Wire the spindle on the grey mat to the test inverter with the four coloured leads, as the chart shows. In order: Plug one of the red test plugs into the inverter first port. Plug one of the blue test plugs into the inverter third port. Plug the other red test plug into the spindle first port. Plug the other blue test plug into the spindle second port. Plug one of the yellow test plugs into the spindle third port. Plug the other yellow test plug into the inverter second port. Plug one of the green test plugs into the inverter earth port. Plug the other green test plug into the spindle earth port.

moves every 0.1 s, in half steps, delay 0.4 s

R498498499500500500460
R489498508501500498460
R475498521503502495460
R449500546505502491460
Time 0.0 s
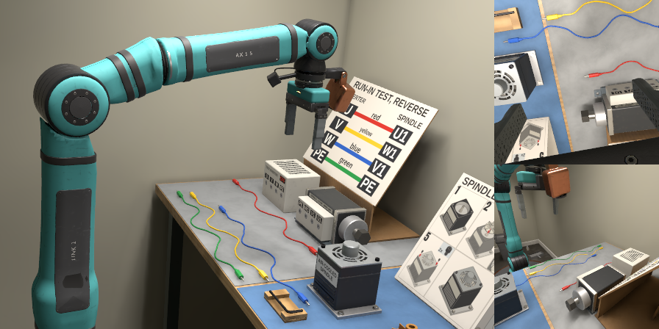C517 R545603625500600500454500589110

R423504570507504486467
R405512588509504482500
R396516595510504481500
R395524596510504481500
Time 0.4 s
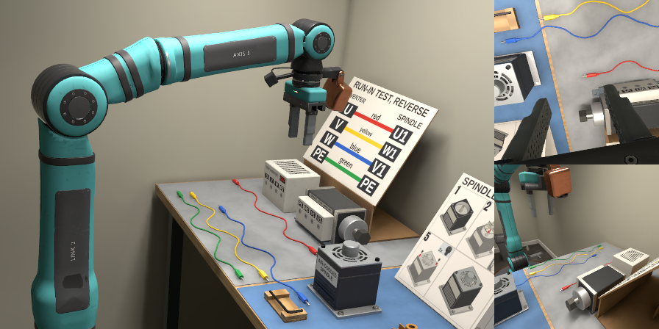C517 R543604627502600501455500589045

R397530597510504481500
R398536598510504481500
R399540596510504481500
R400546594512506482500
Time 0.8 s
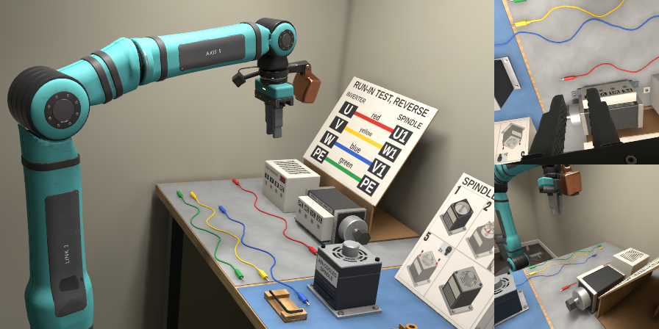C517 R525606645514599506457501590022

R400552592512506482500
R414548579509504482500
R434540560508502486500
R460524537
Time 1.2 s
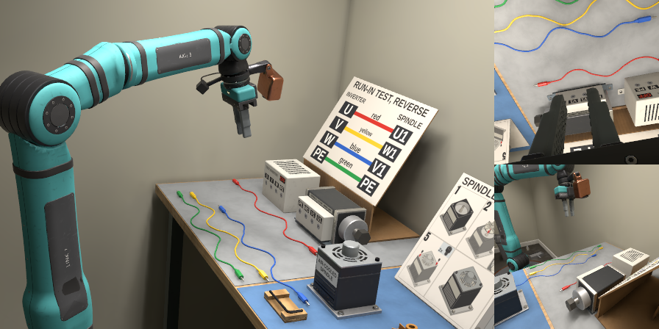C517 R508614661526596510460501591022

R479512518
hold
hold
hold
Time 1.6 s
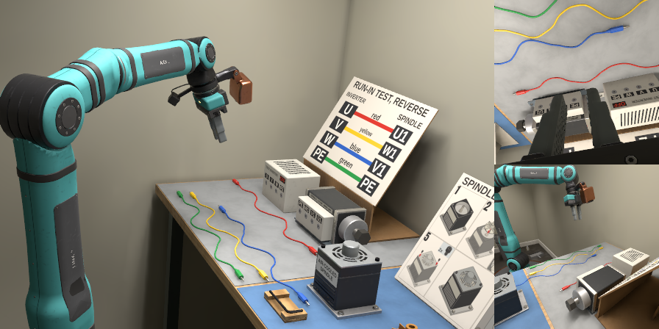C517 R496621673535593514461501592022

hold
hold
R497496496
R498496495
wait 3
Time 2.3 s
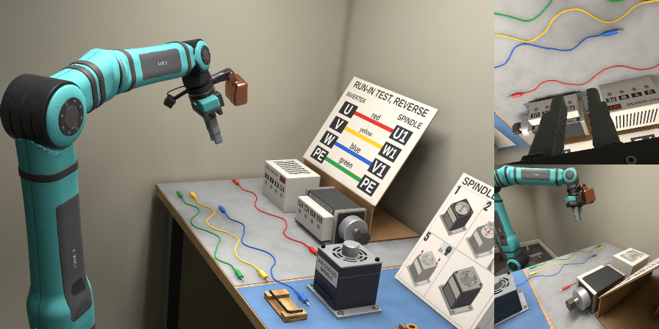C517 R495622674534593514461500592022

hold
E496490
E485465
E470432
E457403
E452390
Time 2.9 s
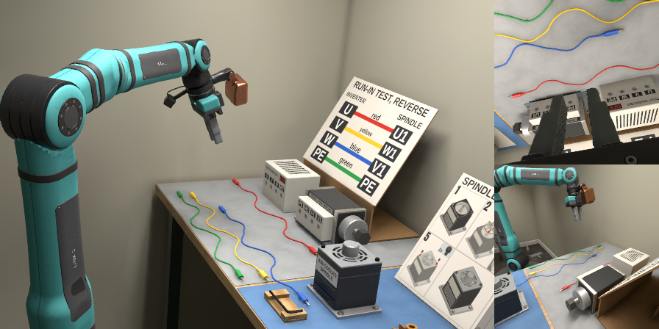C517 R495621674534593514461500592022

E455398
E467425
hold
hold
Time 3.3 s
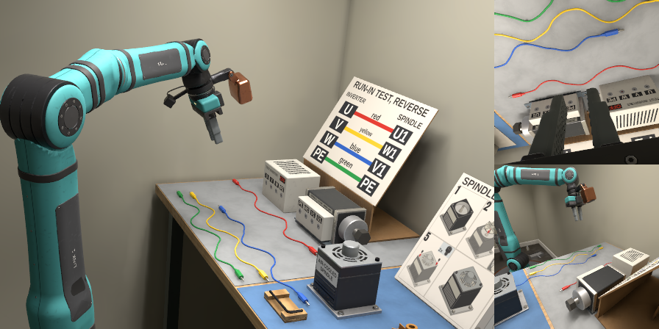C517 R495621674534593514461500592022

hold
hold
hold
hold
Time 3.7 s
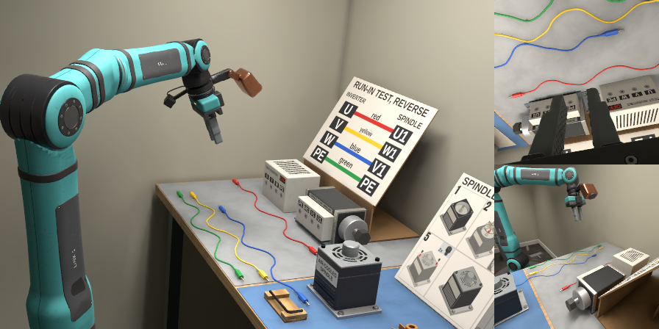C517 R495621674534593514461500592022

hold
E500507
E500529
E500562
E500596
E500622
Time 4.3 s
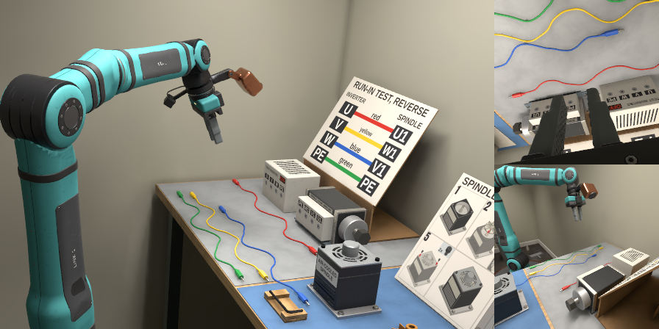C517 R495621674534593514461500592022

E500635
E500633
E500616
E500586
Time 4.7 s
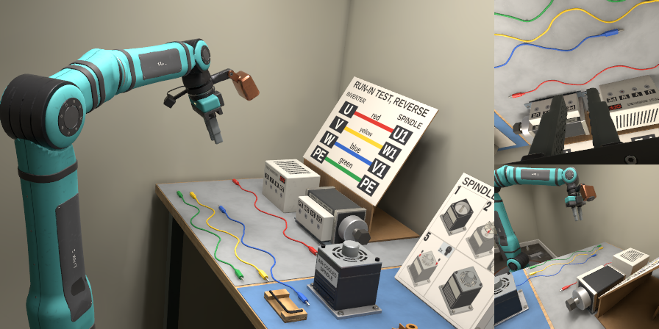C517 R495621674534593514461500592022

E500551
hold
hold
hold
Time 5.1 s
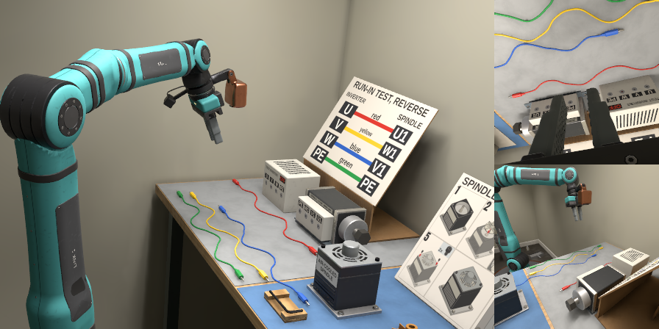C517 R495621674534593514461500592022

hold
hold
hold
R504496517501492498500
R510496539501480498500
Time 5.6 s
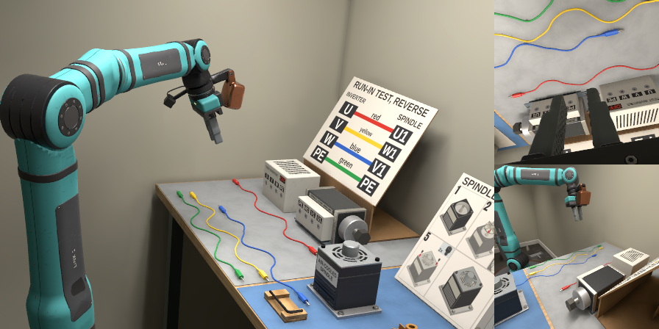C517 R495621674534593514461500592022

R519498576501462498500
R528500604502446496500
R533502623504438497500
R534502629505434496500
R533504630505432497500
R533510629506432497500
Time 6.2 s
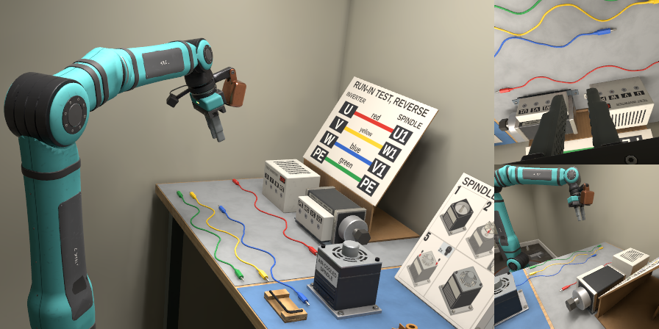C517 R496621680533593518452500588022

R532516628506432498500
R532524625506432498500
R531536621506432499500
R528548616506432500500
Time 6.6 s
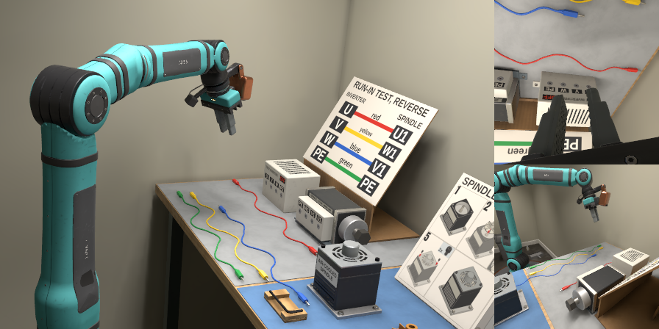C517 R502622702526592531423500563022

R527558611506434500500
R524568605506434501500
R522578595506434502500
R519584585506434500500
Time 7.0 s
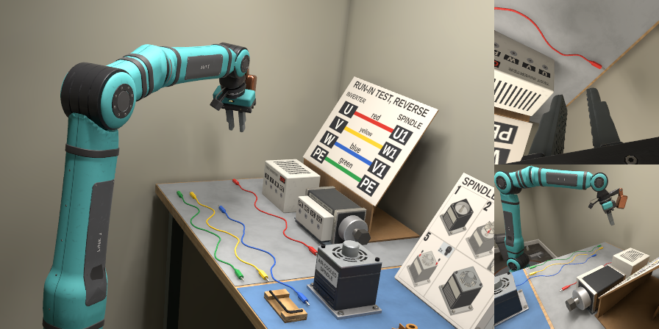C517 R508626724512591540404500527022

R512576560506446501500
R506558536504460501500
R502532513504478501500
R499512502502490501500
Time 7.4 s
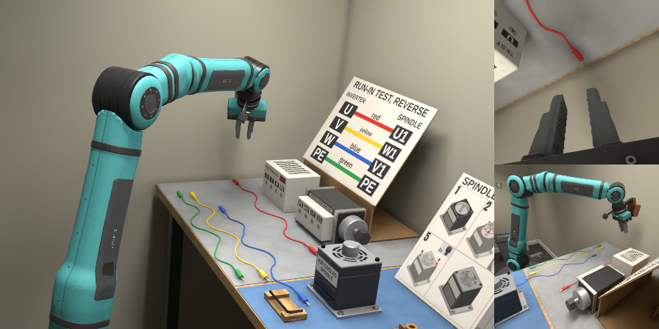C517 R513640745492589544402500482022

hold
R499498497
hold
R498498499
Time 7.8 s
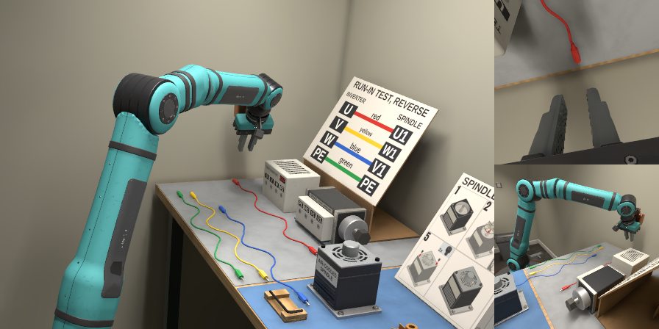C517 R514650752482588543408500461022

R493504510
R488514523
R479534543
R472552553
R475574548
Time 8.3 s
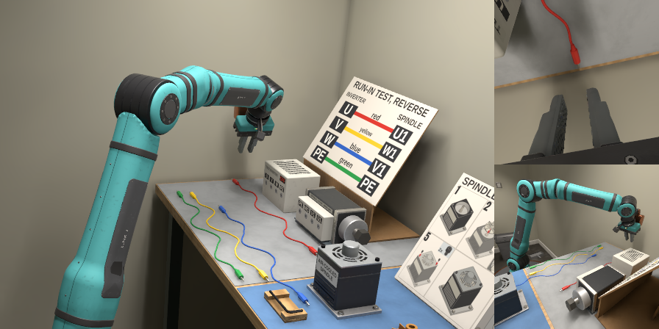C517 R514651752481588543408500460022

R482590531
R493598512
R497600503500498500500
R498582499
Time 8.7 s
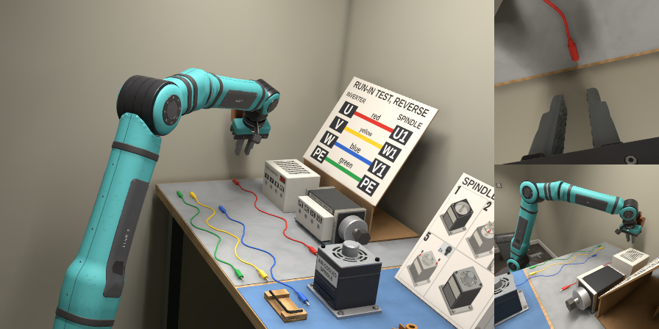C517 R511656758481588543408500460022

R499558497
R499530497
R499510497
hold
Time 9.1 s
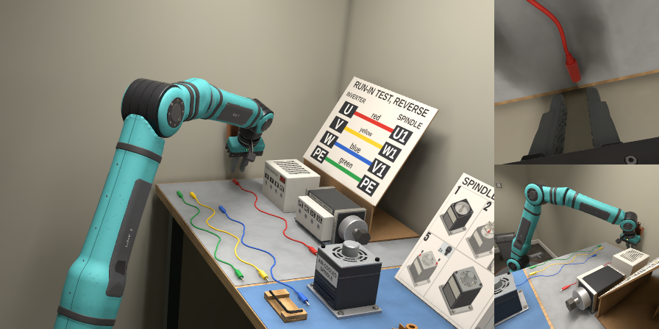C517 R509673763481588543408500460022

R499498497
hold
R499498497500500500478
hold
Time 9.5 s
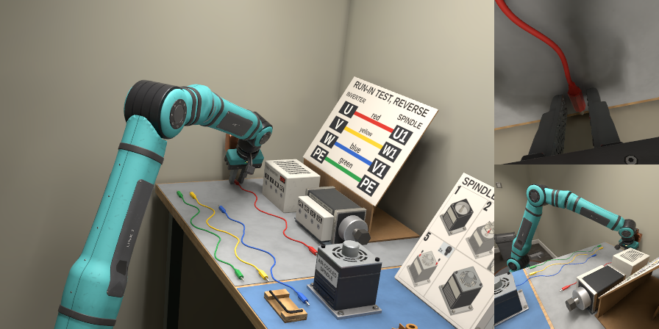C517 R509681763481589542409500459022

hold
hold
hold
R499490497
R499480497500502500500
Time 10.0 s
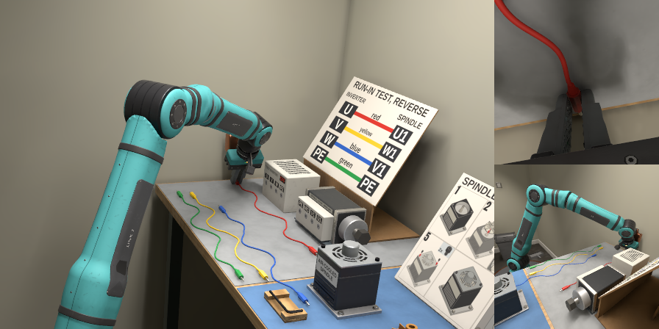C517 R509681763481588543409500459011

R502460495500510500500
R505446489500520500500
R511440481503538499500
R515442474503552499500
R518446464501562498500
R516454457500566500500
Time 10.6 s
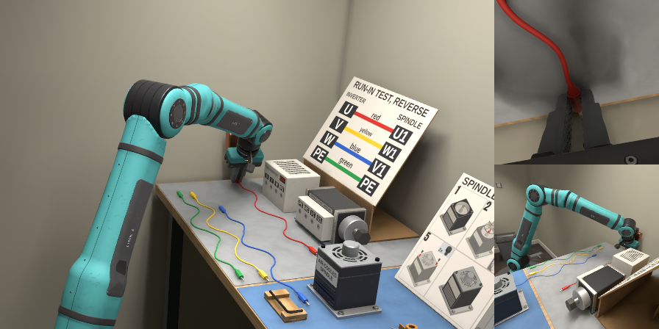C517 R509678762482589543408500461011

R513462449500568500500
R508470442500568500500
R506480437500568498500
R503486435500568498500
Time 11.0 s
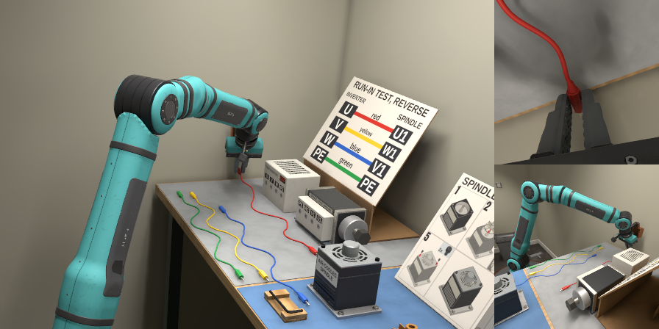C517 R512668758496588547400500492011

R500490434499568498500
R501494431500568500500
R502500431500568500500
R504506433500568500500
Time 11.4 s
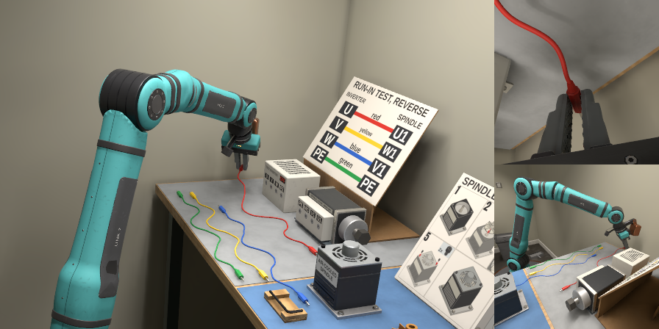C517 R514664749513588545404500528011

R510520446499566498500
R517534460499564499500
R519536480500554500500
R517530492500540500500
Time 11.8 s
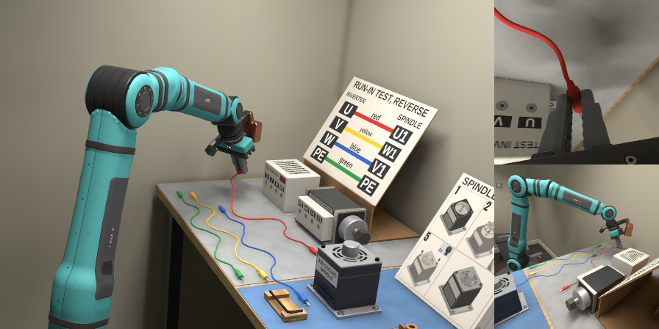C517 R514663738529588536423500563011

R518514501500524500500
R522504504
R517498505
R510498502
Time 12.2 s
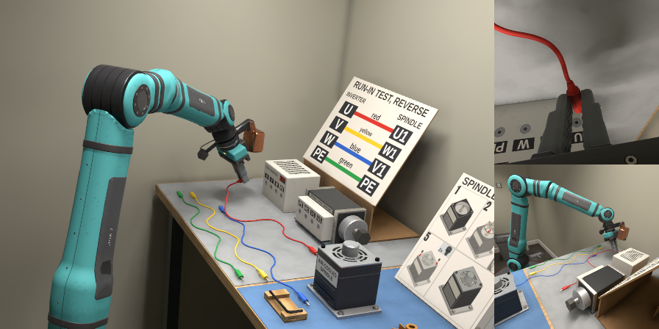C517 R516668731541588523452500588011

hold
hold
R516496504495500511500
R529496512491502522500
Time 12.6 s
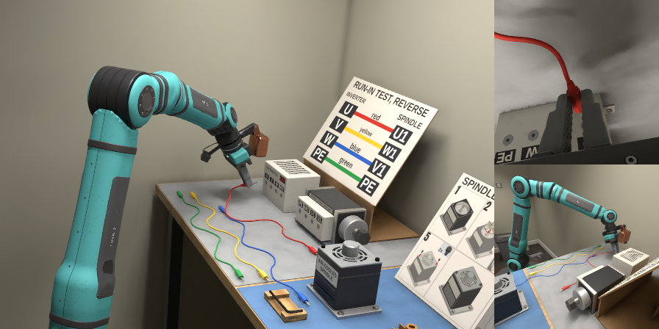C517 R520671731543588518461500592011

R535496515491502522500
R528496512
R519494506
R517494505
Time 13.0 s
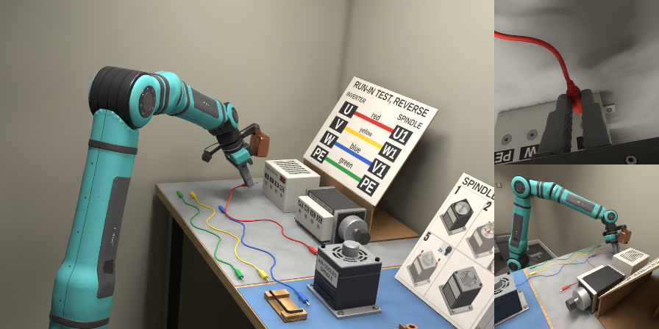C517 R521671732540590517461500592011

R519496506
R521498507
R523498507
R525498508
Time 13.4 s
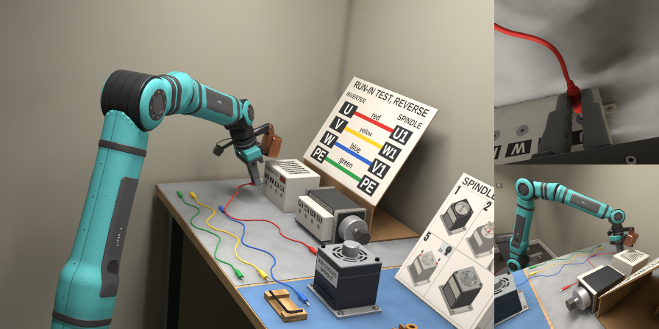C517 R526670734533593513462500593011

R521498507
hold
R513498505
hold
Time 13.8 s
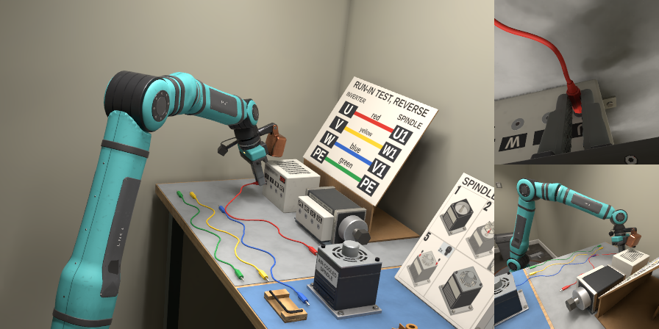C517 R529670735533594513462500593011

hold
R504498502
R497498497
R497498497
hold
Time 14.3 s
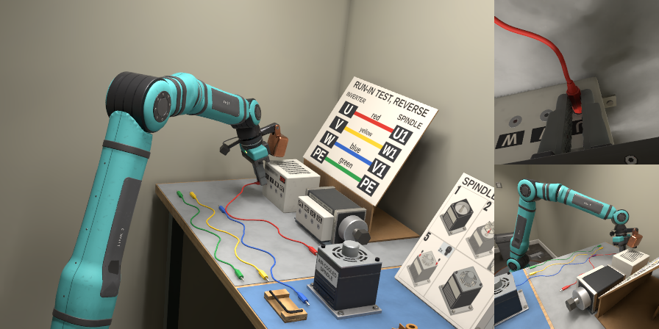C517 R530670736532594512462501592011

hold
R499496497501500498511
hold
hold
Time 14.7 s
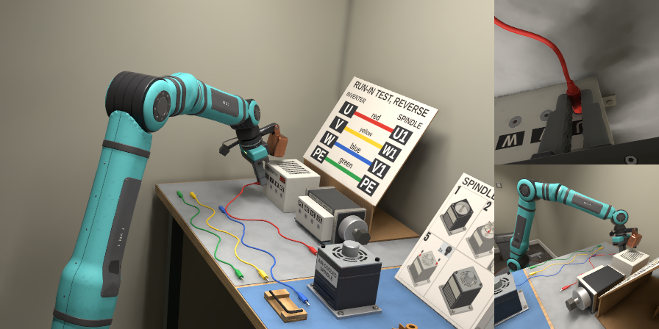C517 R530670736533593513462500592011

hold
hold
R495490496
R492480494
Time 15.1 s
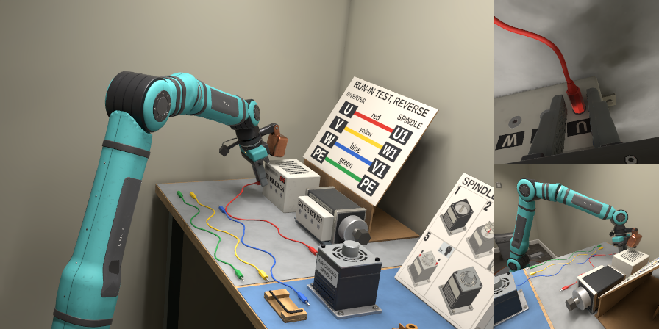C517 R530670736533593514462500592022

R487464490
R482452486
R474450478500492500500
R469456470500480500500
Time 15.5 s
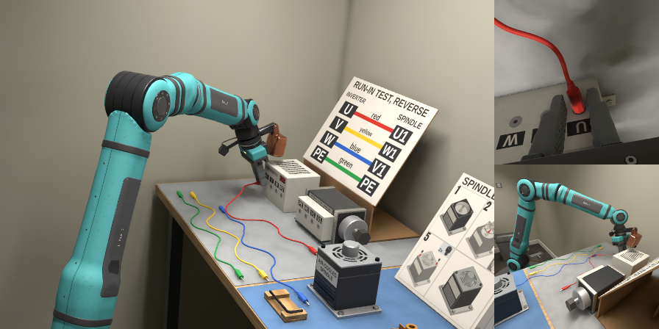C517 R529670736534593514462500592022

R466470462500462500500
R464482454500448500500
R465490451502438501500
R462494449501434503500
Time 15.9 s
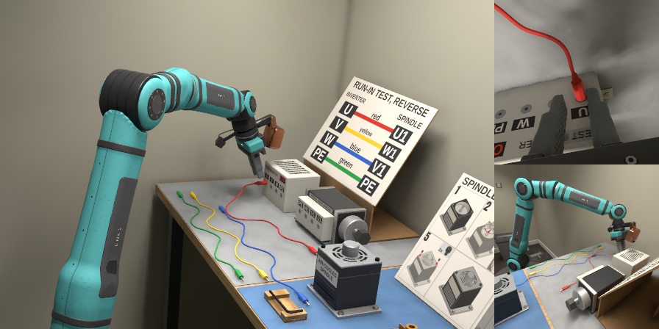C517 R525662733533593515458500591022

R463496447499434502500
R462498448499434501500
R462498448500434500500
R461496449500434500500
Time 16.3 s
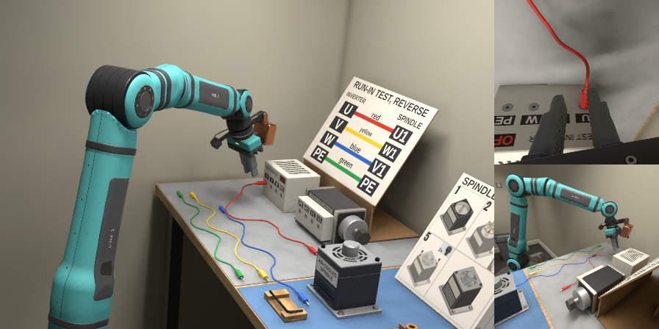C517 R520660726527593524433500575022

R462498445500434500500
R461500447501432502500
R461502447501432502500
R463506446500434500500
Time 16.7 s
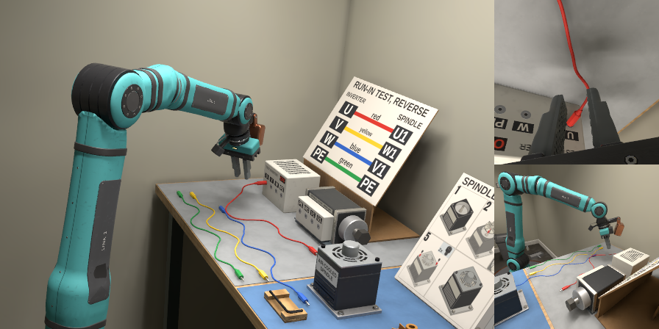C517 R513660717515593532410500543022

R464512449498434500500
R467520451498436500500
R476526465500446502500
R486524479500460502500
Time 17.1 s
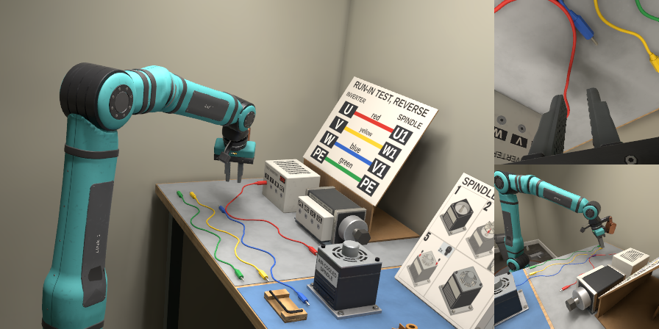C517 R507661708501593536400500504022

R492514491500478500500
hold
hold
hold
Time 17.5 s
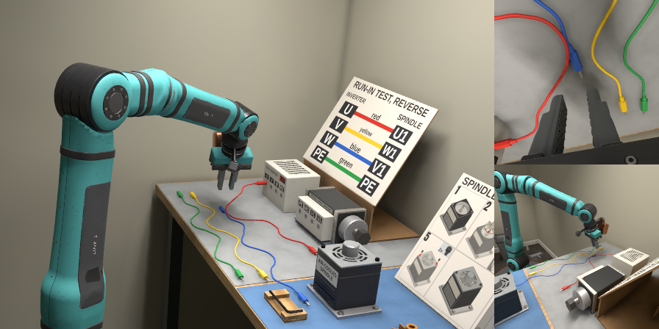C517 R502665701489594533405500468022

hold
R494512515500502500497
R487528531
R483546541
R485554537
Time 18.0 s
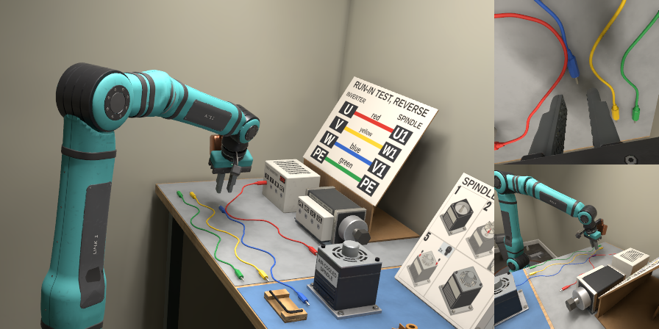C517 R501666701487594532407500462022

R492554520
R496550505
R503536488
R507520477
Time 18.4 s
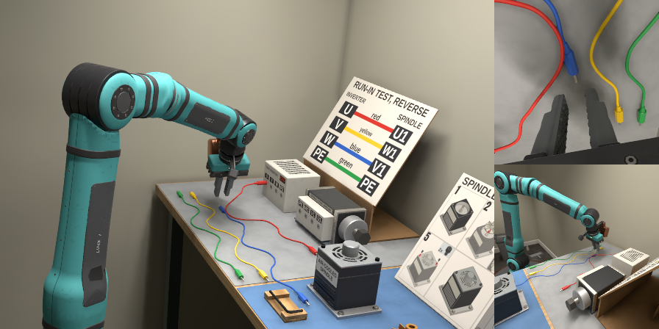C517 R499672706487594532407500463019

R510510470
R511502468
R509500471
R508500480
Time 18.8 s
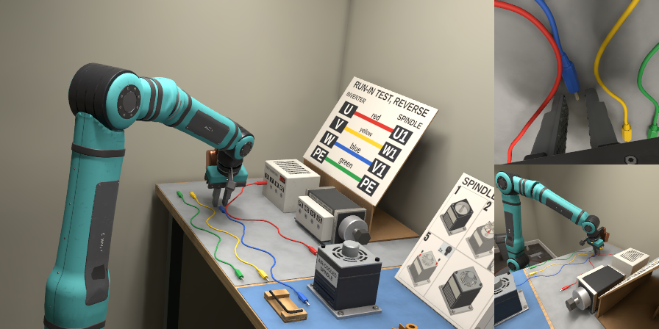C517 R499680707487594532407500463019

hold
R500500494
hold
hold
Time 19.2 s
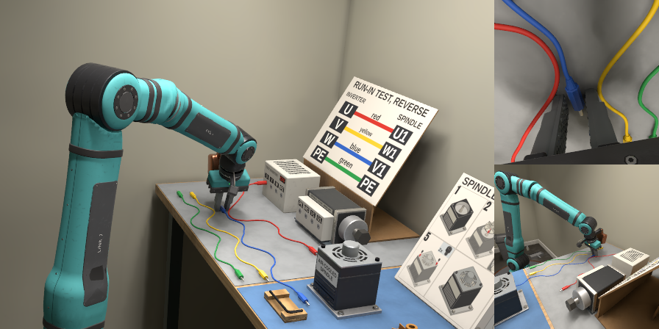C517 R501681702487594533407500463019

hold
R499500497500500500481
hold
R501500498
hold
R501498498
